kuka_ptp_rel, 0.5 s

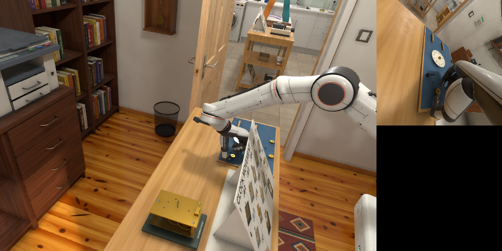R joints 10 62 67 -65 91 85, 624 -234 815, -26 5 -96, -33 -94 4, 18, tips 24 38 155, 24 94 157, 9 62 106, -14 57 94, -30 55 85. Torso joints 572. Base. Camera 445 685 1537, 35 -77 -54, -87 -47 10

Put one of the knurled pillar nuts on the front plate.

PTP_REL {A1 0.05, A2 0.47, A3 -0.01, A4 0.11, A5 -0.50, A6 0.46}
GRIP(15.3)
SET_thumb({thumb_x 0.2, thumb_y 2.8, thumb_z -0.5})
SET_index({index_x 0.4, index_y -3.7, index_z -0.2})
